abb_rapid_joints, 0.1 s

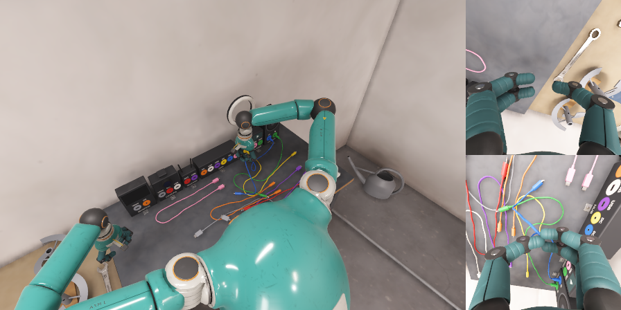R joints 114 78 -84 117 104 -84 45, 442 -218 166, 0 0 -100, 95 30 0, 0, tips 0 -7 130, 12 4 131, -12 4 132. L joints 103 112 -84 129 96 -77 -25, 378 395 146, 11 6 -99, -42 91 1, 24, tips 0 21 130, 12 -20 131, -12 -20 131. Torso joints 428. Base. Camera -185 217 994, 60 -35 -72, -56 -83 -6
T_ROB_R: MoveAbsJ [114.2,78.3,-84.0,116.7,104.1,-83.6,44.9], vmax, fine, tool0;
T_ROB_R: g_MoveTo 0.0;
T_ROB_R: Set_thumb [0.0,-6.6,130.4];
T_ROB_R: Set_index [11.5,3.8,131.2];
T_ROB_R: Set_middle [-11.5,4.4,131.8];
T_ROB_L: MoveAbsJ [103.2,111.9,-83.8,128.8,96.3,-76.6,-25.3], vmax, fine, tool0;
T_ROB_L: g_MoveTo 24.0;
T_ROB_L: Set_thumb [0.0,21.2,129.8];
T_ROB_L: Set_index [11.5,-19.8,130.7];
T_ROB_L: Set_middle [-11.5,-19.8,130.7];
Set_torso [428.1];
Set_base [0.0,0.0,0.0];

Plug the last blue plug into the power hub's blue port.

T_ROB_R: MoveAbsJ [110.2,82.4,-85.1,119.8,101.0,-80.5,43.0], vmax, fine, tool0;
T_ROB_R: Set_thumb [0.0,3.7,123.0];
T_ROB_R: Set_index [11.5,-4.6,126.0];
T_ROB_R: Set_middle [-11.5,-5.1,125.4];
T_ROB_L: MoveAbsJ [103.2,111.9,-83.8,128.8,96.3,-76.7,-25.3], vmax, fine, tool0;
T_ROB_L: g_MoveTo 24.6;
T_ROB_L: Set_thumb [0.0,21.2,129.9];
T_ROB_L: Set_index [11.5,-20.1,130.8];
T_ROB_L: Set_middle [-11.5,-20.1,130.8];
Set_base [-0.1,0.1,0.0];
